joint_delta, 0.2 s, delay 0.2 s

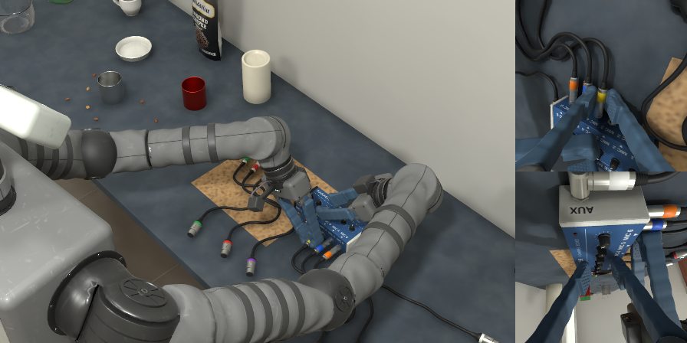R joints 54 15 -36 41 117 -102 -58, 655 -90 819, -7 74 -67, -99 -11 -1, 28. L joints 50 4 -56 65 86 -88 65, 590 -96 780, 4 -46 -89, 8 88 -46, 11. Camera -290 -798 2142, 50 48 -72, 68 -74 -2

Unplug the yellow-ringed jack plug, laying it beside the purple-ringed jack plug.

R492492497481482514477499 L484517493546498492526489
